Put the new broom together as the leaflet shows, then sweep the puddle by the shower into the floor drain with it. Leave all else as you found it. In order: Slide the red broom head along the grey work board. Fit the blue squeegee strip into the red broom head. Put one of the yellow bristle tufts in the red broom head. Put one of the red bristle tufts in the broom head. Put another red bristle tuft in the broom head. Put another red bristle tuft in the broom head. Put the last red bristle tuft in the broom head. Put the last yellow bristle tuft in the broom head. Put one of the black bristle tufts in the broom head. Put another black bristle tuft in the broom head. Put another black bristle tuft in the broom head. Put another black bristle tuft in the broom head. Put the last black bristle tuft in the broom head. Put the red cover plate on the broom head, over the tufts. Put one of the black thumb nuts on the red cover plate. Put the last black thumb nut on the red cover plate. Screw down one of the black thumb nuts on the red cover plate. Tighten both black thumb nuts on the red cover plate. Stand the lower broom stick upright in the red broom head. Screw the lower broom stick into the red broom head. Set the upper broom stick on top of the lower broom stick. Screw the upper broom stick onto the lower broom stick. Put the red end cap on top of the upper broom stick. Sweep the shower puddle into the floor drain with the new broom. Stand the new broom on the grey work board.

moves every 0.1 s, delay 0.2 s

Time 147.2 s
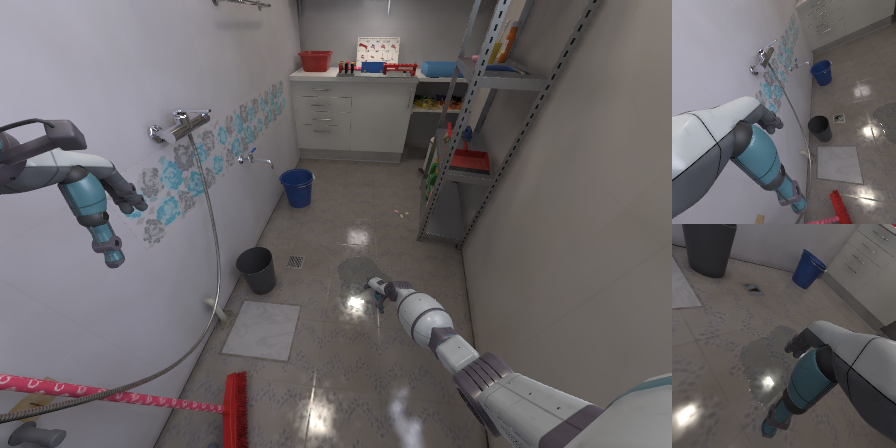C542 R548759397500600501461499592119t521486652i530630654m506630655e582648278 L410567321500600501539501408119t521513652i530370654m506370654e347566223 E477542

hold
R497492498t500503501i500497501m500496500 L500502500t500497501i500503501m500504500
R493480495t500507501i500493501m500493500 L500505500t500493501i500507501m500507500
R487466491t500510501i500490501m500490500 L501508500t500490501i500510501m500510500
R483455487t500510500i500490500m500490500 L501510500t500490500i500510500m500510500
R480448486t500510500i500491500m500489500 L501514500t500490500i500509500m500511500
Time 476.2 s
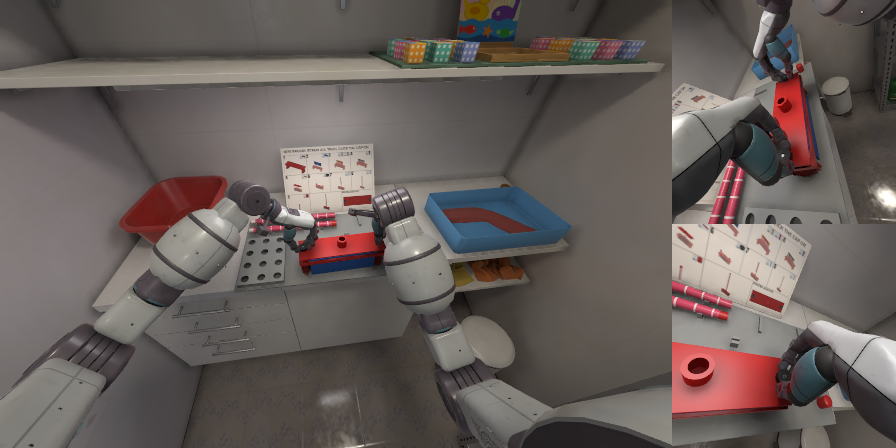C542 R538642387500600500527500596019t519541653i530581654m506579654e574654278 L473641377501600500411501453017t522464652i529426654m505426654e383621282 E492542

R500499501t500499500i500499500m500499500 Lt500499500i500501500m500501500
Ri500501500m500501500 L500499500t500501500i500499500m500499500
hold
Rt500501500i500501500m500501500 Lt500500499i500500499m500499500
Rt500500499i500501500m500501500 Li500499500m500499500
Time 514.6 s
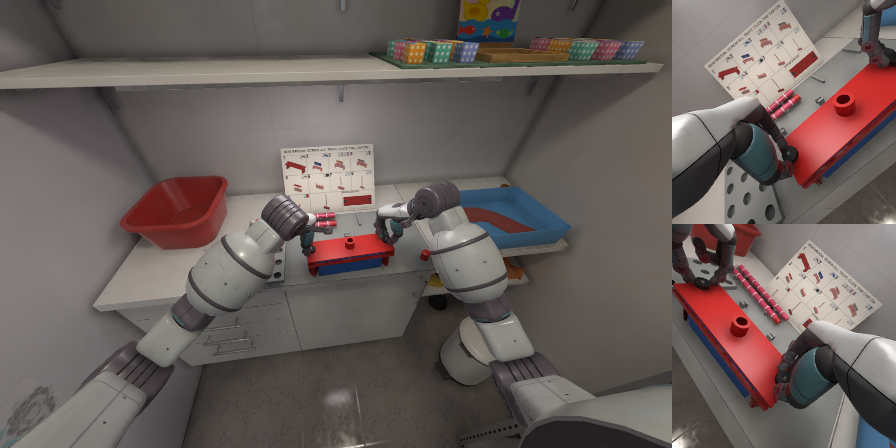C542 R545642387500600500446500584019t522537653i530578655m506575654e602645279 L477641377500600500496500400010t520464653i524422654m509445590e398634280 E492542

Lt498489498i504508498
Lt497488498i505508498
Lt497487498i506509498
Lt497487498i506510498
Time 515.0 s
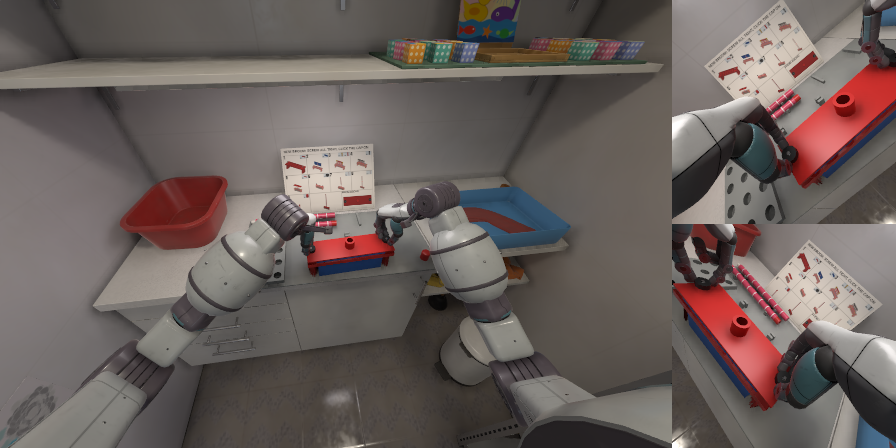C542 R545642387500600500446500584019t522537653i530578655m506575654e602645279 L477641377500600500496500400008t517462653i526423654m509445590e398634280 E492542

Lt498487498i505511497
Lt499487499i503512497
Lt500489499i500512497
Lt496501500i503501500
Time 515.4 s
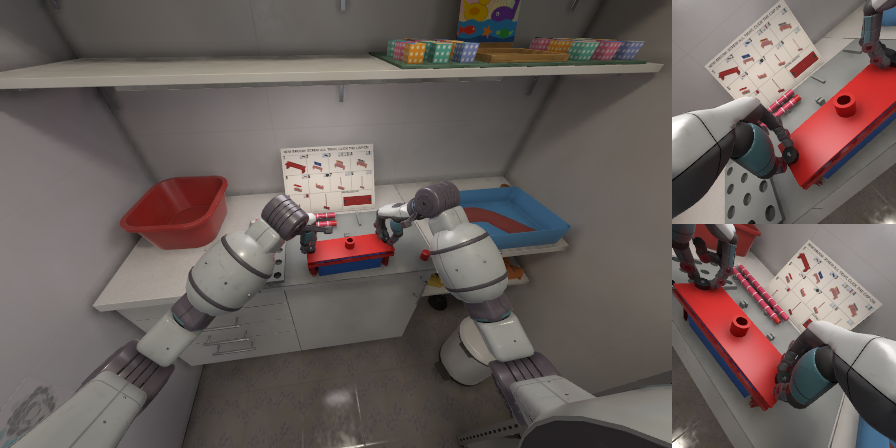C542 R545642387500600500446500584019t521537653i530577655m506575654e602645279 L477641377500600500497500400000t509455652i536426654m509445590e398634280 E492542

Lt494505500i504498500
Lt495507501i504497500
Lt500508501i499494500
Lt509509500i492491500
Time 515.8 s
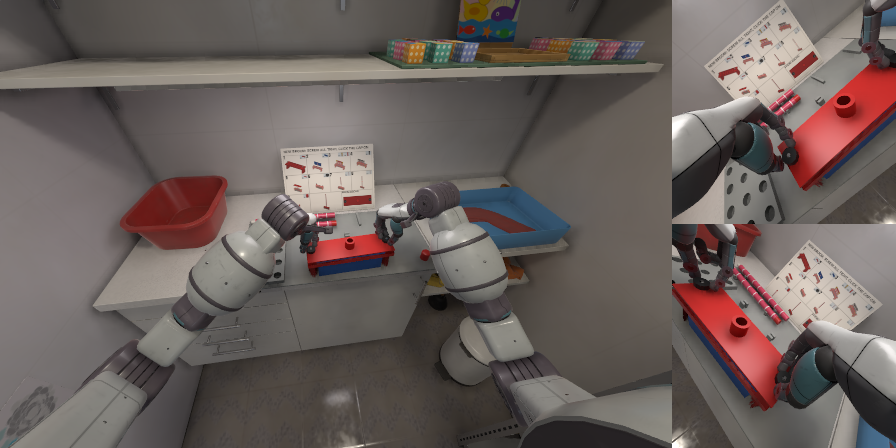C542 R545642387500600500446500584019t521537653i530578655m506575654e602645279 L478641377500600500496500400000t503455653i541426654m509445590e398634280 E492542

Lt516509500i486491500
Lt516507500i486494500
Lt510501500i490500500
Lt505493499i496507499
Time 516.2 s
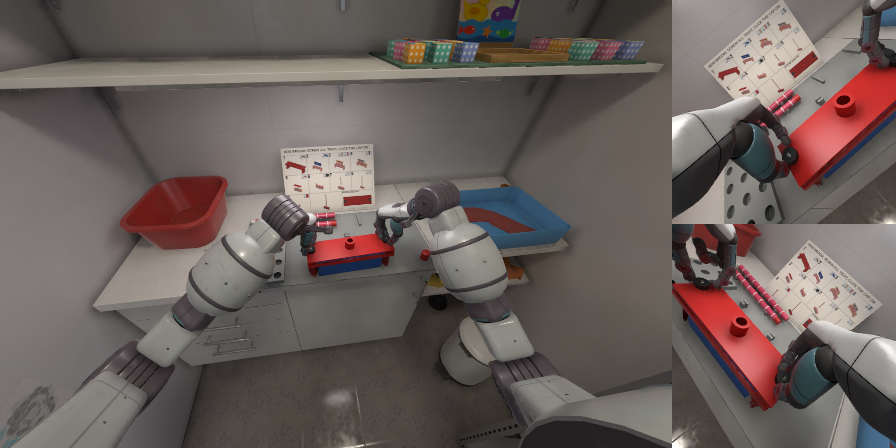C542 R545642387500600500446500584019t521537653i530577655m506575654e602645279 L478641377500600500496500400014t514465653i530416655m509445590e398634280 E492542

Lt503488498i500512498
Lt501487497i502512498
Lt500490498
Lt499490498i503507499
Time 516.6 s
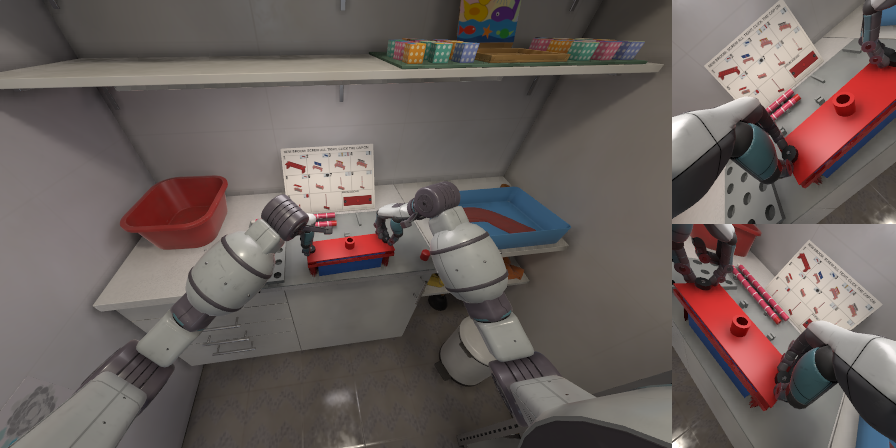C542 R545642387500600500446500584019t522537653i530578655m506575654e602645279 L477642377500600500496500400009t519463653i524423654m509445590e398634280 E492542

Lt498489498i504507498
Lt497488498i505508498
Lt497487498i506510498
Lt497487498i505511497
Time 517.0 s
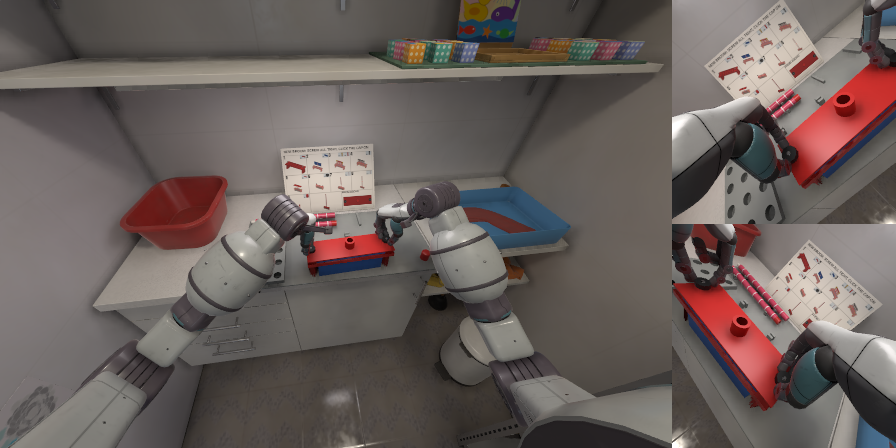C542 R545642387500600500446500584019t522537653i530578655m506575654e602645279 L477641377500600500496500400007t515461653i528423654m509445590e398634280 E492542

Lt498487499i504512498
Lt500488499i502512497
Lt496500501i503502500
Lt495504501i504499500
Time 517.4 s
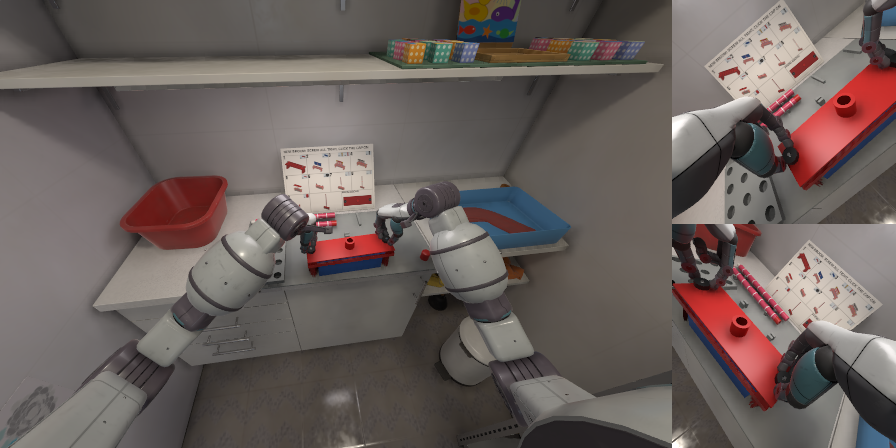C542 R545642387500600500446500584019t522537653i530577655m506575654e602645279 L478641377500600500497500400000t507452653i537427655m509445590e398634280 E492542

Lt495505500i505497500
Lt498505500i501496500
Lt506508500i495492500
Lt513510500i487491500
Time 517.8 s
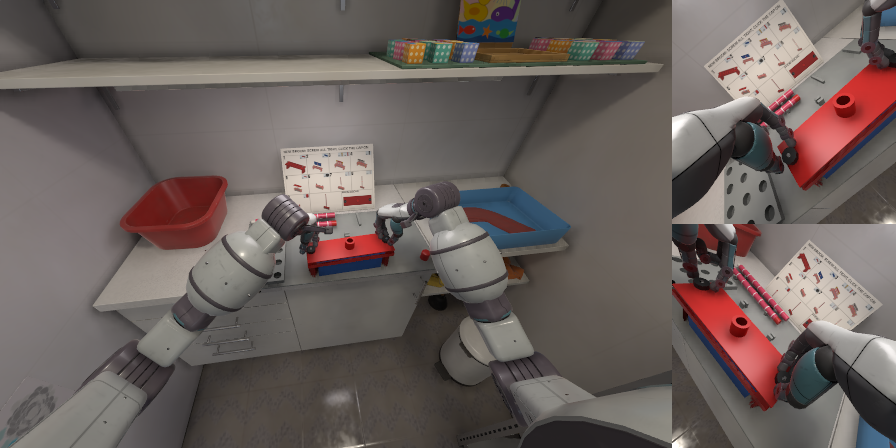C542 R545642387500600500446500584019t522537653i530578655m506575654e602645279 L478641377500600500496500400001t502457653i542425655m509445590e398634280 E492542

Lt516509500i484492500
L500501500t512504499i488498499
Rt502517495i500490497m500497499 Lt507496499i494505499
Lt504489498i499510498
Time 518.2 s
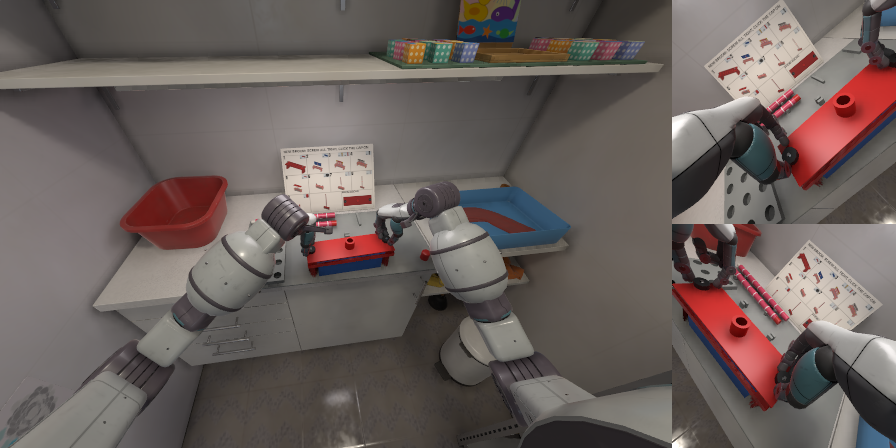C542 R545642387500600500446500584019t522537653i530577655m506575654e602645279 L478642377500600500496500400016t518467653i525416654m509445590e398634280 E492542

Lt503487498i501512498
Lt501489498
Lt500490498i503507499
Lt498489498i504507498
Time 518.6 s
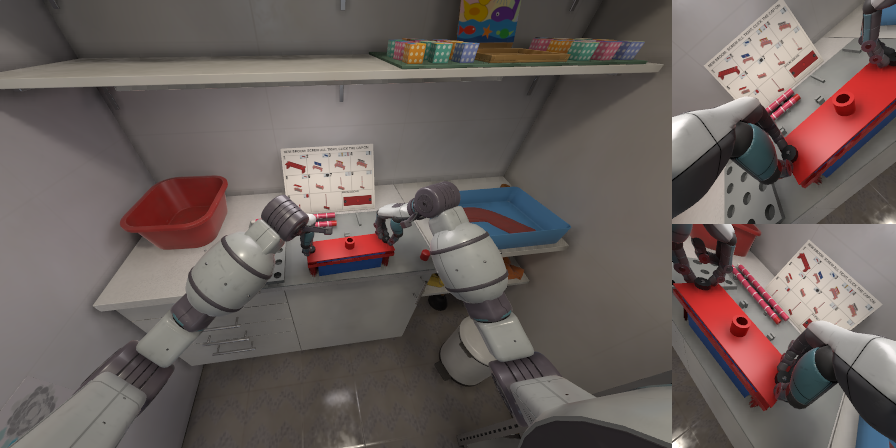C542 R545642387500600500446500584019t522537653i531578655m506575654e602645279 L477642377500600500496500400008t519463653i524423654m509445590e398635280 E492542

Lt497488498i505508498
Lt497488498i506509498
Lt497487498i506510498
Lt498487499i505511498
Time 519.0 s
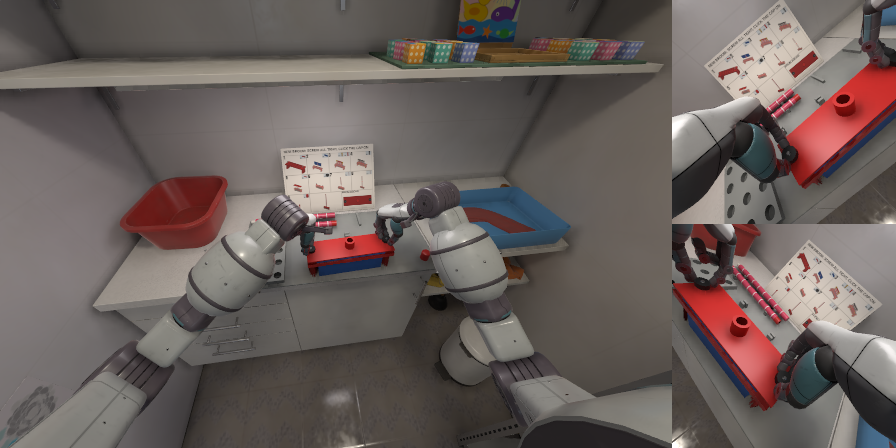C542 R545642387500600500446500584019t522537653i531578655m506575654e602645279 L477642377500600500497500400005t513460653i530423654m509445590e398635280 E492542

Lt499488499i503511498
Lt500490499i500511497
Lt495502500i504500500
Lt493505500i505497500
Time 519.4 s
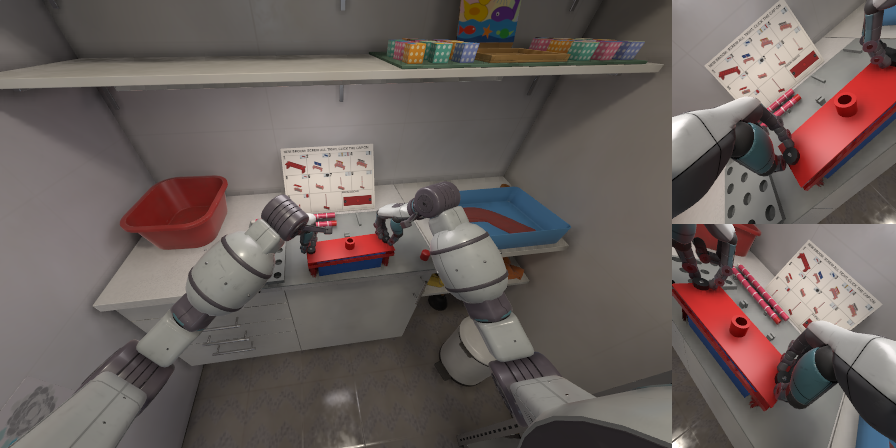C542 R545642387500600500446500584019t521537653i531577654m506575654e602645279 L477642377500600500497500400000t508452653i537429654m509445590e398634280 E492542

Lt495507501i504494501
Lt502509501i498492501
Lt511510500i491491500
Lt516509500i485492500
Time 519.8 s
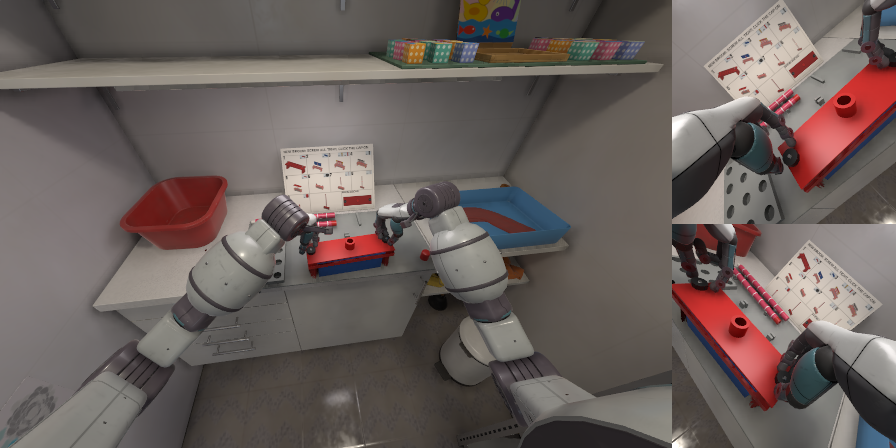C542 R545642387500600500446500584019t521537653i531577655m506575654e602645279 L478642377500600500496500400004t503458653i541423655m509445590e398635280 E492542

Lt514505500i486496500
Lt510499499i492501499
Lt507492499i497508499
Lt506488498i500512498
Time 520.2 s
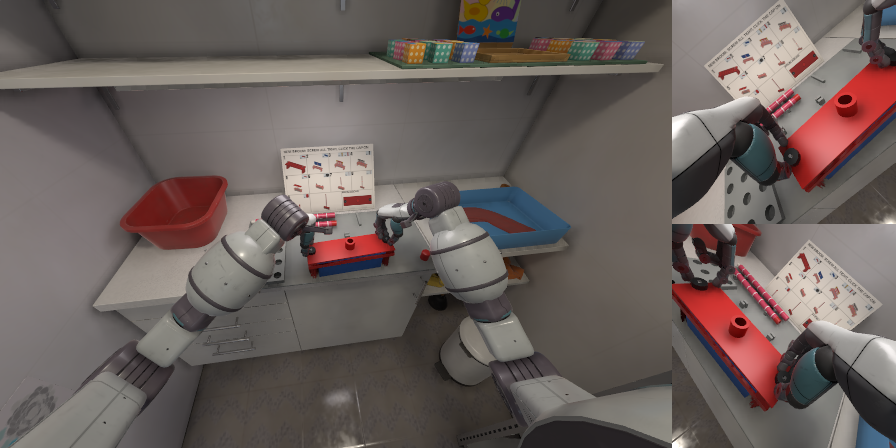C542 R545642387500600500446500584019t521537653i531577654m506575654e602645279 L477642377500600500496500400015t516466653i524416654m509445590e398634280 E492542

Lt504488498i501511498
Li502506499
Lt502491499i503504499
Lt501491499i504504499
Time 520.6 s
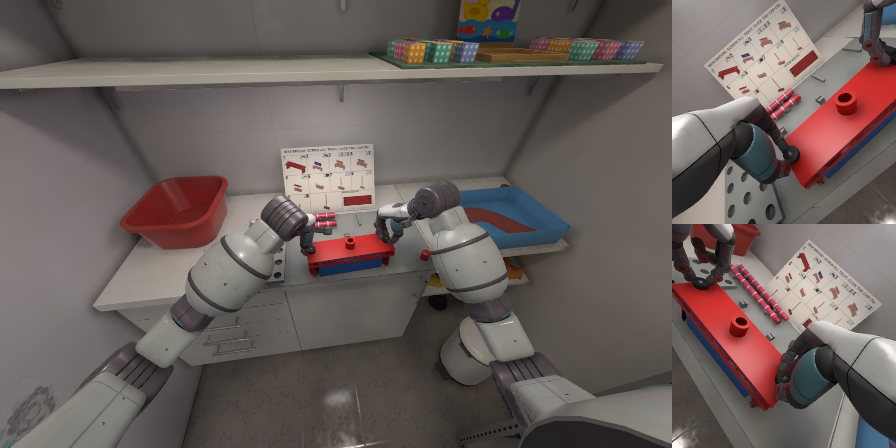C542 R545642387500600500446500584019t521537653i531577654m506575654e602645279 L477642377499600500496500400005t516461652i524426653m509445590e398634279 E492542

Lt499490499i505505499
Lt498489499i505506499
Lt498490499i505507499
Lt499491499i504507498
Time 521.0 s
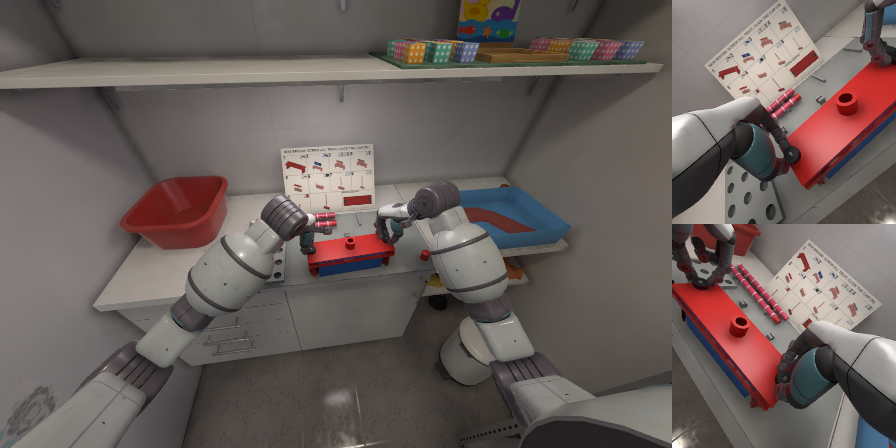C542 R545642387500600500446500584019t521537653i531577654m506575654e602645279 L477642377499600500497500400001t513457652i529427654m509445590e398634279 E492542

Lt500492499i503508498
Lt496502501i505499501
Lt494506501i505495501
Lt494508501i505493501
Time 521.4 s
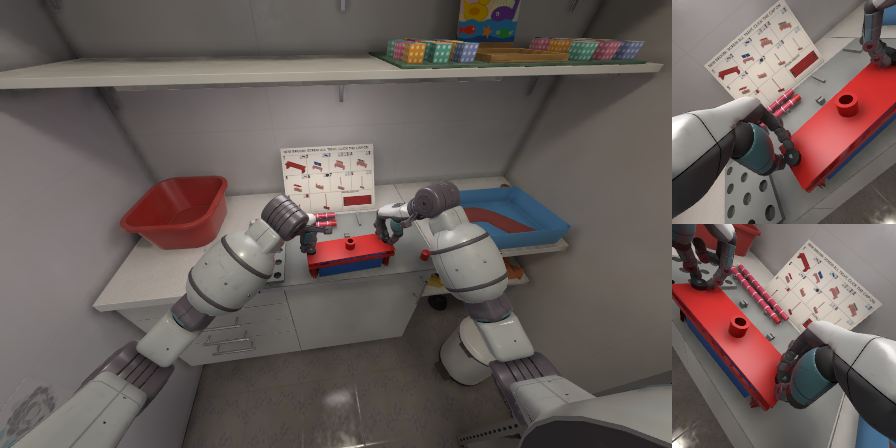C542 R545642387500600500446500584019t521537653i531577654m506575654e602645279 L477642377500600500497500400000t508450652i536431653m509445590e398634280 E492542

Lt499508500i501493500
Lt507509500i494492500
Lt514509500i487492500
Rt504517495 Lt516507500i485494500
